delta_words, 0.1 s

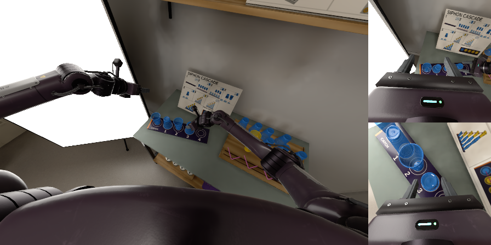R 48 700 463, -37 84 41, 75 0 66, 59. L -223 415 493, 29 66 69, 93 -1 -38, 78. Base. Camera 1562, 0 83 56, 100 0 0

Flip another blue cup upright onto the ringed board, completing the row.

R right 23 up 27 away 1 cw 6 tipright 1 L right 0 B500500500
